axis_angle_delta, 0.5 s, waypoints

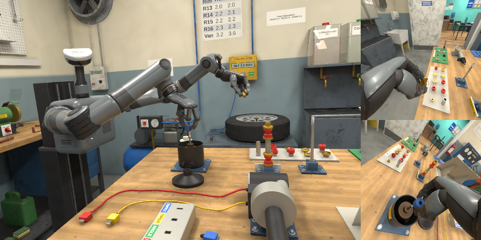R 608 -96 171, -1 0 -100, 99 -17 -1, 22, tips 17 27 123, 25 66 125, 6 64 124, -13 41 57. L 800 150 266, 34 -46 -82, -81 -59 0, 8, tips 17 -32 124, 25 -59 125, 6 -55 124, -14 -43 56. Base. Camera 901 -1044 374, -32 93 -18, 95 31 -7

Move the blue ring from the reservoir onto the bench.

right position: -5.9 -9.0 1.0; rotation: 0.02 -0.06 -1.00 4.8; gripper: 0.7; thumb: 0.2 1.6 -0.4; index: -0.1 -0.9 -0.3; middle: 0.0 -0.7 -0.3; ring: 0.0 0.2 -0.1
left position: 0.0 -0.1 0.0; gripper: 0.0; thumb: 0.2 -1.1 -0.3; index: -0.1 1.0 -0.4; middle: 0.0 0.2 -0.1; ring: 0.0 0.0 0.1
base: 0.0 0.0 0.0
